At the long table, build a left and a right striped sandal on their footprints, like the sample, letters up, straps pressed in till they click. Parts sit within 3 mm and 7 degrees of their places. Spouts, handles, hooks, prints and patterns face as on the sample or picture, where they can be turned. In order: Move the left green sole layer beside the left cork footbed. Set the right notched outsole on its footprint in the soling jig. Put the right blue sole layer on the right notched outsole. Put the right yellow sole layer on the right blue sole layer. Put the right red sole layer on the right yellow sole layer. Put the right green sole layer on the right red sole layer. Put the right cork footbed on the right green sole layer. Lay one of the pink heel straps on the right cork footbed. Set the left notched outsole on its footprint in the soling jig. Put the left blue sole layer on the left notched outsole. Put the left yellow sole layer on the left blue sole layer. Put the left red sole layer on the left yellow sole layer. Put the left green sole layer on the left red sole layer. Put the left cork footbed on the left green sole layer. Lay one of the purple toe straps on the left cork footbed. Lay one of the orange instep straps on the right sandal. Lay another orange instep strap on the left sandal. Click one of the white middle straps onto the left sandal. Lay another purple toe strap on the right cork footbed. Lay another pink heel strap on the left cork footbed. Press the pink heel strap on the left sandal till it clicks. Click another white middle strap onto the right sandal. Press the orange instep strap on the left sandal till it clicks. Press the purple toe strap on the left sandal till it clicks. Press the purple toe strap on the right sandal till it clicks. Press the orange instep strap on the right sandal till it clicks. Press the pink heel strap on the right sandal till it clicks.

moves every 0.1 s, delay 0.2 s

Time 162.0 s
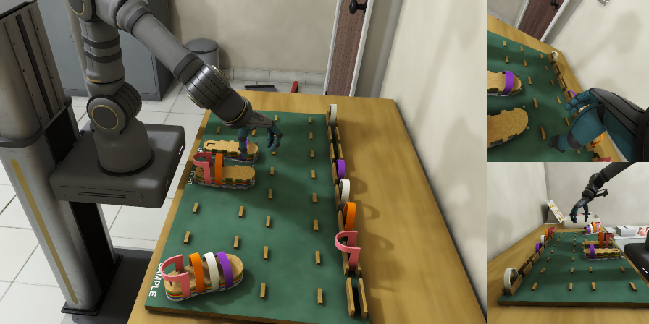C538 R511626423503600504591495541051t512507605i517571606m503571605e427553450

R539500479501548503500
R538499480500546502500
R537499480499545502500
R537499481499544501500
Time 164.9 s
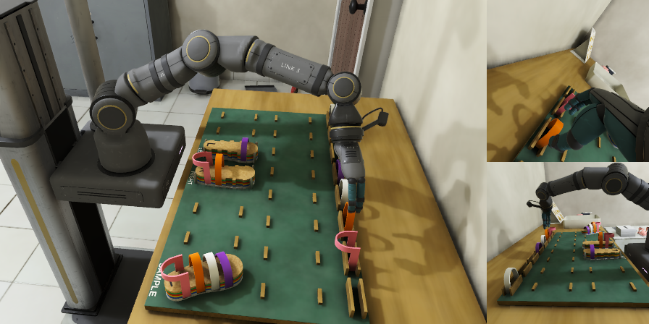C538 R558635397514599499491500400051t512507605i517571606m503571605e480585456

R499511499500500499500
R499520499
R499525499
R500524499
R500518500
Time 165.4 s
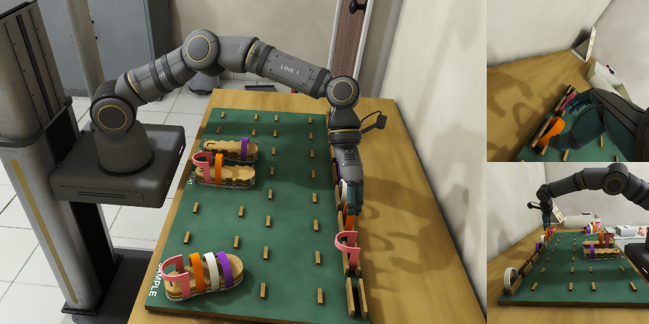C538 R558638397514599498491500400051t512507605i517571606m503571605e480585457

R500511500
hold
hold
hold
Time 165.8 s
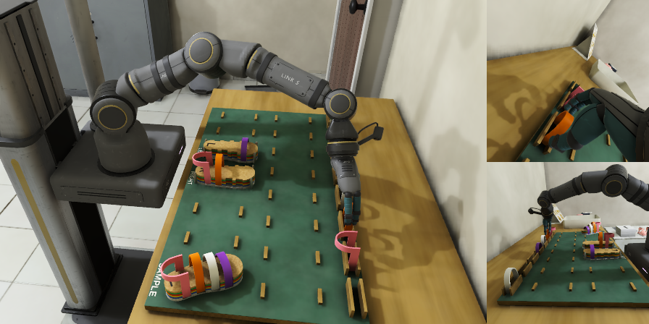C538 R558645397514599498491500400051t512507605i517571606m503571605e481587457

hold
Rt500505500i500496500m500495500
hold
Ri500496500m500495500
Rt500504500i500495500m500496500
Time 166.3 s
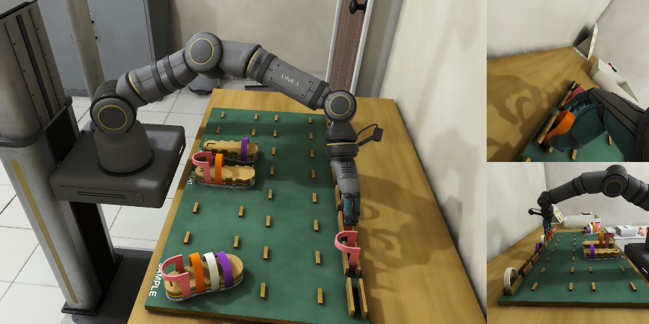C538 R558645397514599498491500400047t512509605i517569606m503569605e481587457

Rt500501500i500499500m500499500
Rt500501500i500499500m500499500
Ri500499500
Rt500501500i500498500m500499500
R500498499t500502500
R500494499i500498500m500499500
R499486500
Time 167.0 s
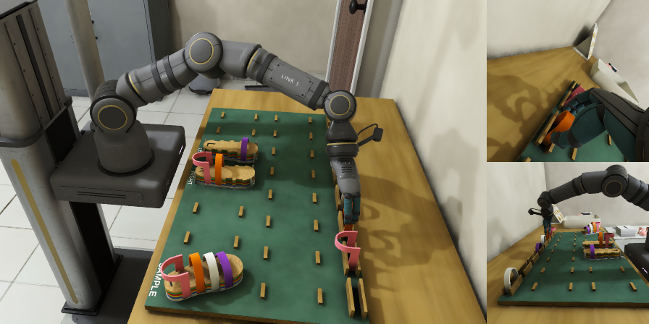C538 R558645397515599498491500400039t512513605i517564606m503565605e481587457

R499477500t500502500m500498500
R494468505
R486463513
R474465525m500499500
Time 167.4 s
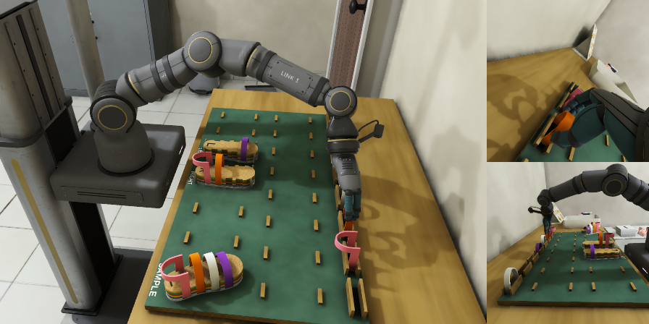C538 R558642397515599498491500400038t512513605i517563606m503564605e480586457

R462473537
R453483545
R448492550
R446497552
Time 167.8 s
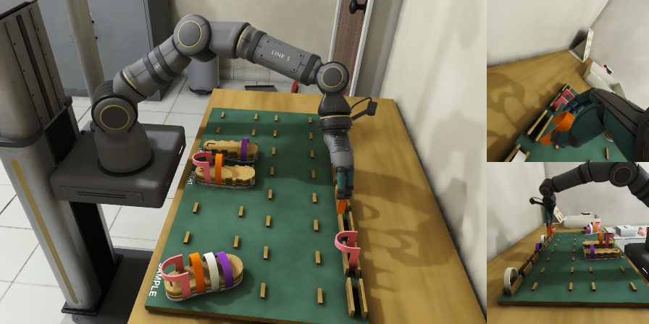C538 R552631403515599498491500400038t512513605i517563606m503564606e474577463

R445500552
R445501552
R445501552
R445502553
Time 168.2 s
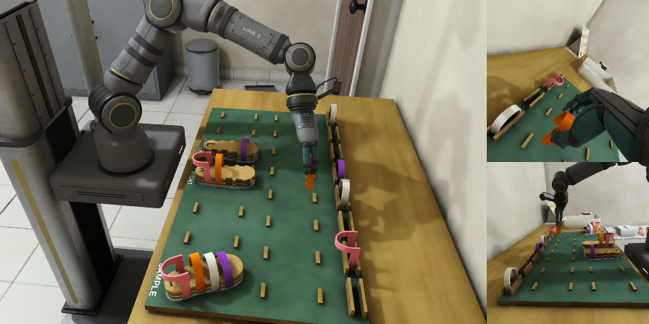C538 R536629418515599498491500400038t512513605i517563606m503564606e457565472

R445502552
R445502552
R445502552500500502500
R446503552
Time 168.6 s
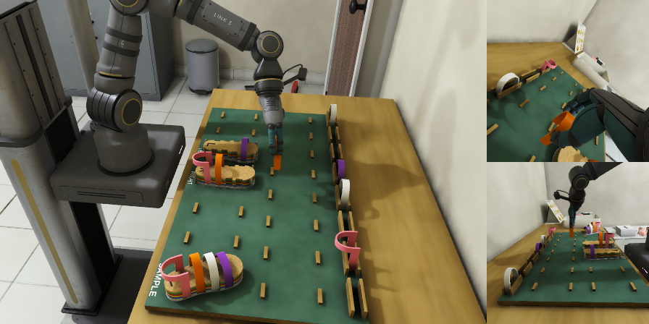C538 R519629435515599498491500400037t512513605i517563606m503564606e438556468

R447503551500500501500
R450505548
R456511542
R466515532
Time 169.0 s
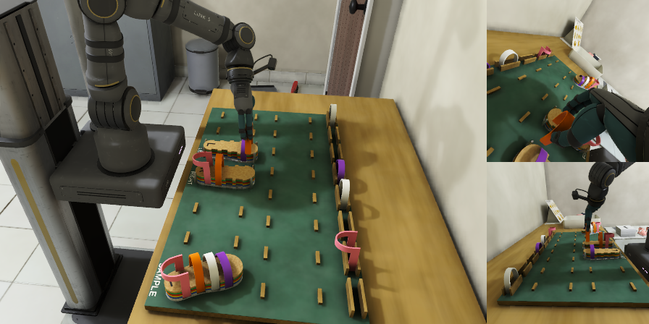C538 R501630453514599499492500400037t512513605i517563606m503564606e430554445

R478517521
R488515511
hold
hold
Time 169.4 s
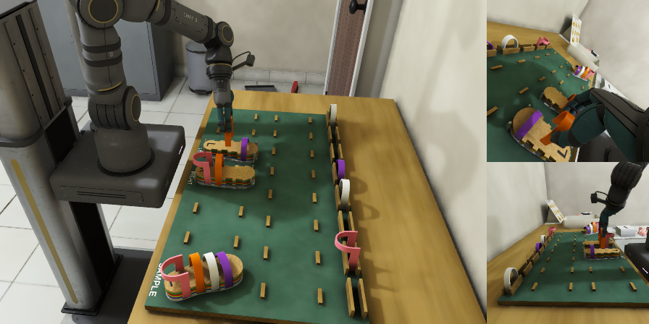C538 R490635463514599499491500400037t512513605i517563606m503564606e429554446

hold
hold
hold
hold
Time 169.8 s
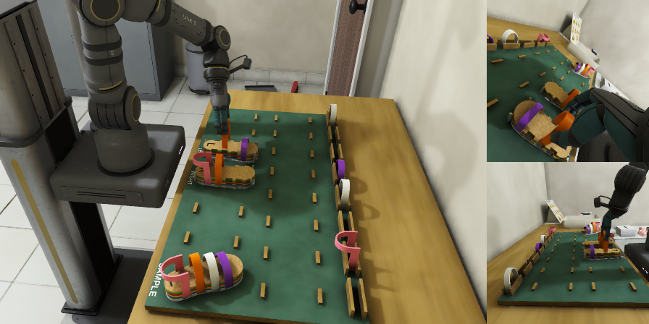C538 R489636464514599499491500400037t512513605i517563606m503564606e429554446

R500501499
R500503498500499501500
R500506498
R500510498
R500514499
R500517500
R500516500
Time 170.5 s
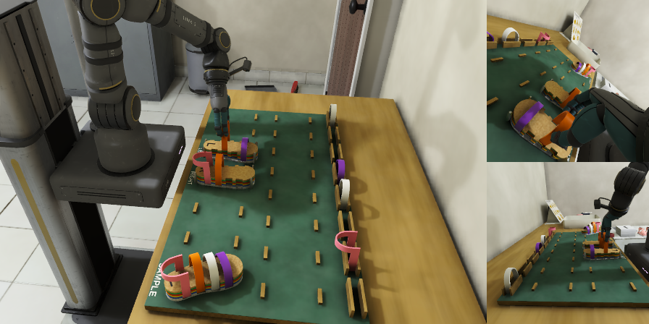C538 R489638464513599499492500400037t512513605i517563606m503564606e429553447

R500513500
hold
hold
R501501499
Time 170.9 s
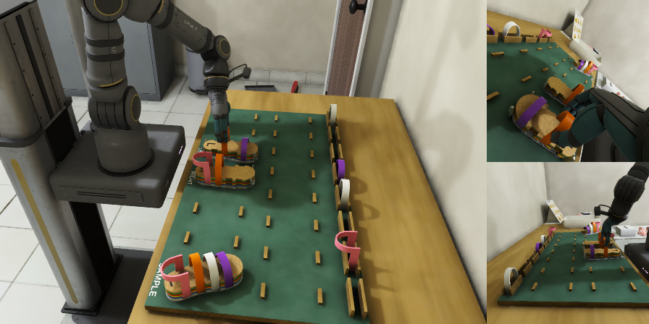C538 R489643464513599499492500400037t512513605i517563606m503564606e430553452

hold
hold
hold
hold
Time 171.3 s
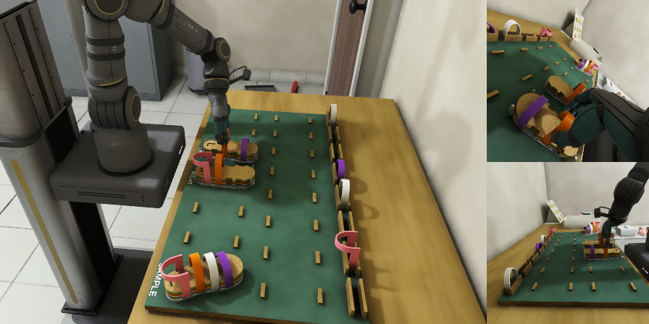C538 R489644464513599499492500400037t512513605i517563606m503564606e430553453

Rt500501500
Rt501500500i500499500m500499500
Rt500499500i500501500m500501500
Rt500498500i500502500m500502500
Rt500497500i500503500m500503500
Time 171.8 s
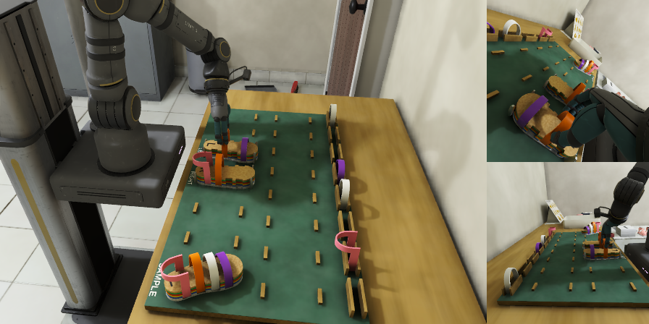C538 R489644464513599499492500400038t513513605i517563606m503564606e430553453

Rt500496500i500505500m500505500
Rt500492500i500509500m500509500
Ri500509500m500509500
hold
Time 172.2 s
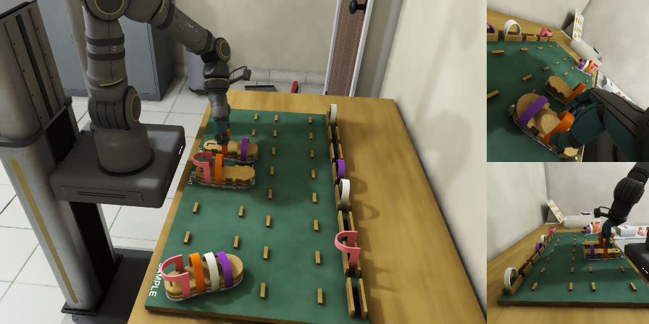C538 R489644464513599499492500400045t513510605i517568606m503568606e430553453

Rm500502499
R500498499
R500495499
R503490498
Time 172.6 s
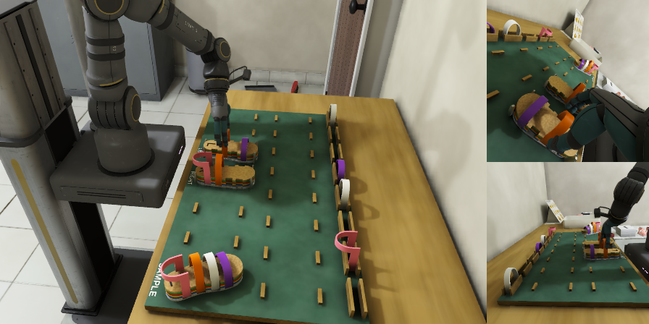C538 R489644464513599499492500400058t513504605i517575606m503575605e430553453

R507484495
R517484489
R529487482
R542492473
